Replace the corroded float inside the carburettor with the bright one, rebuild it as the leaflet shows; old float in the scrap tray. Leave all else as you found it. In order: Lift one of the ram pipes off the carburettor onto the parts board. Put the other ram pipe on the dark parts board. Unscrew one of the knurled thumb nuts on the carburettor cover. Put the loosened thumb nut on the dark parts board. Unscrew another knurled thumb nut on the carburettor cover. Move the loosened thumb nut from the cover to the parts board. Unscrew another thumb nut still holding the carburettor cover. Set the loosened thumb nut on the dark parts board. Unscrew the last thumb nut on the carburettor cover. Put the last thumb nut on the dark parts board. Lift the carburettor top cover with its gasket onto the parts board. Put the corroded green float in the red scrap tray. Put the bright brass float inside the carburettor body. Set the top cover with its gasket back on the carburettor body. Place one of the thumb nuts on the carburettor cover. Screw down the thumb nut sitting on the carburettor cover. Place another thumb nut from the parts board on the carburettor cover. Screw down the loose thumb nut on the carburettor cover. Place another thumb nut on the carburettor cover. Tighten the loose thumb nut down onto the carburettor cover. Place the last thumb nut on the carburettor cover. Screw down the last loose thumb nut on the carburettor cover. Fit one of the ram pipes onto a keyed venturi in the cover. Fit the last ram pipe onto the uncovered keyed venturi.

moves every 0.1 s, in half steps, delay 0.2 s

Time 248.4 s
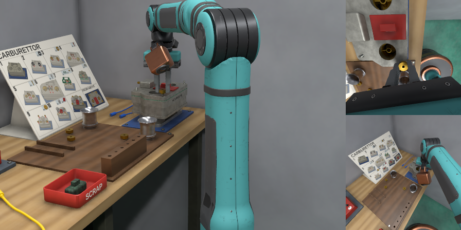C518 R492608647501600500597499478022

hold
hold
R501502498
R501506498500506500500
R501506498499544502500
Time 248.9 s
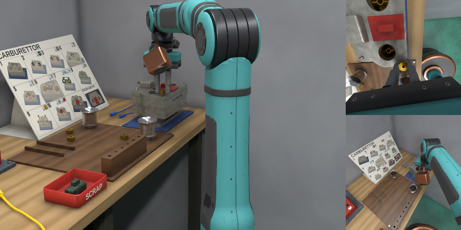C518 R492608647500600501597500475022

R500502496497588501500
R500500496500622500500
R500500496500634500500
R499500497499638502500
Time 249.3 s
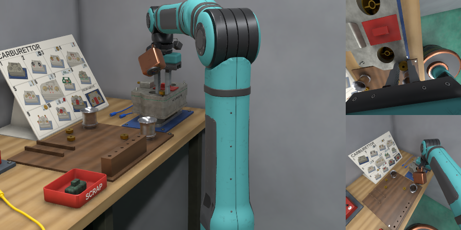C518 R492609647500600500590500456022

R499500497499638502500
R499500497500638500500
R499500497500638500500
R499500497502638501500
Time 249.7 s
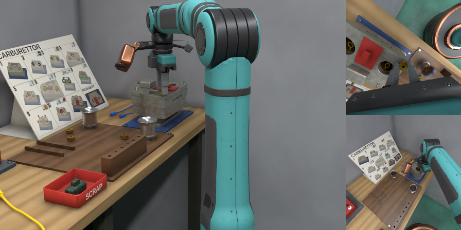C518 R492609647500600500531500405022

R499500497502638501500
R499500497502638501500
R501500498500638500500
R501500498500638500500
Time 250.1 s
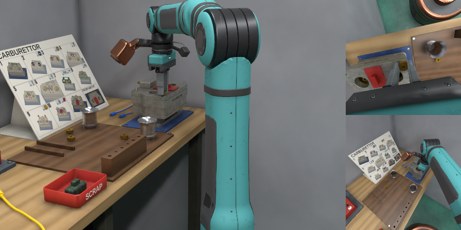C518 R492609647500600500453500412022

R501500498500638500500
R500500500501638498500
R500500500501638498500
R501500498501638498500
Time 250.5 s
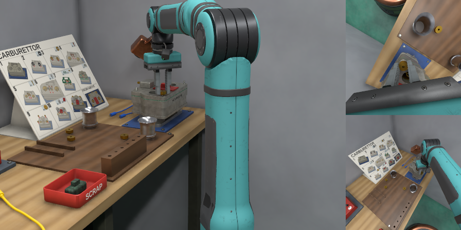C518 R492609647500600499404500473022

R501500498501638498500
R501500498501638498500
R501500498501638498500
R501500498500638500500
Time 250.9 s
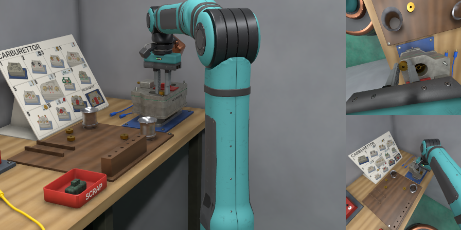C518 R491609647500600500414500551022

R501500498500638500500
R503500499500638500500
R503500499500638500500
R501500498498638499500
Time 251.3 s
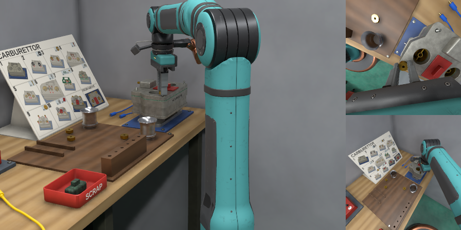C518 R491609647499600500477500597022

R501500498498638499500
R502500496498636499500
R502500496500606500500
R502500496500560500510
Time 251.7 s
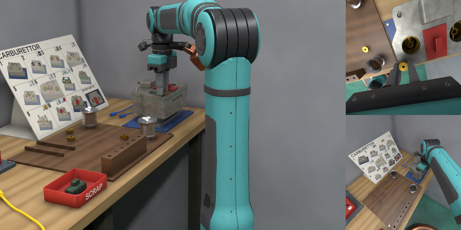C518 R491609647500600500555500584022

R502500496500492500508
R501498498498430499500
R501496498498386499500
R501496498500368500500
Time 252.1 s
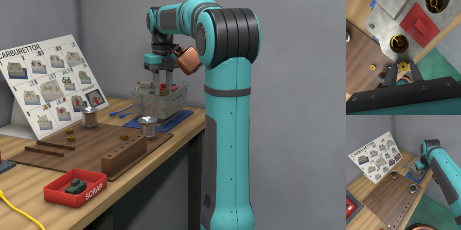C518 R492609647500600501585500553030

R499498497500364500500
R499498497500364500500
R499498497500364500500
R501498498502364501500
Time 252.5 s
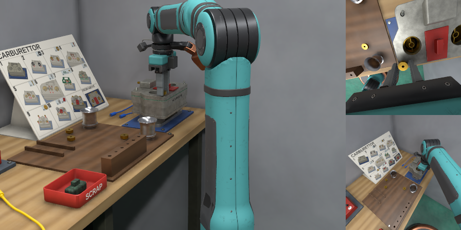C518 R492609647500600500531500595030

R501496498502364501500
R501498498502362501500
R499498497502362501500
R499498497502364501500
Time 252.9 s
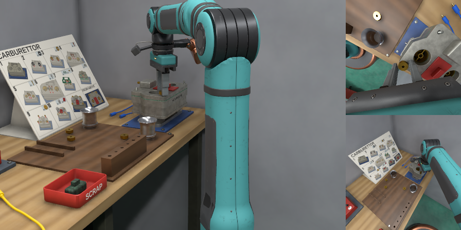C518 R492609647500600499453500588030

R500496496502364501500
R502496496500364500500
R501498498500364500500
R501498498500364500500
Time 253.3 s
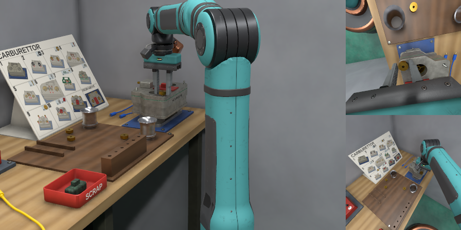C518 R492609647500600500404500527030

R499498497500364500500
R499498497500364500500
R499498497499364502500
R501498498499364502500
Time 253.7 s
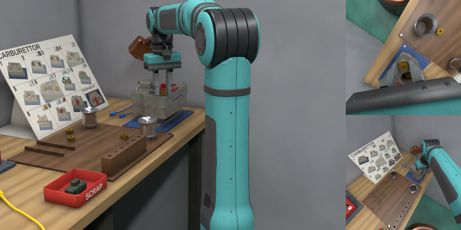C518 R492609647501600500414500449030

R501498498499364502500
R501496498500362500500
R501496498500362500500
R501498498500364500500
